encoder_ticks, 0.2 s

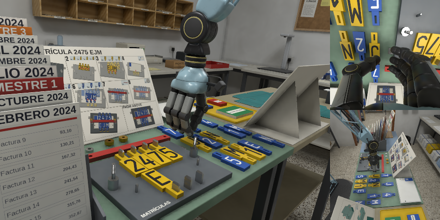R joints 10 46 21 107 -29 32 -74, 691 69 73, -1 0 -100, -24 97 0, 24, tips 0 -25 176, 30 23 178, 0 23 178, -30 23 178. Torso joints 624. Base. Camera 97 511 335, 82 -49 -29, -49 -87 9
2166,2573,2291,3271,1717,2414,1209,24,0,-25,176,30,23,178,0,23,178,-30,23,178,624,0,0,2048

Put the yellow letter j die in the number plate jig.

2188,2589,2286,3256,1709,2411,1186,24,0,-25,176,30,23,178,0,23,178,-30,23,178,624,0,0,2048
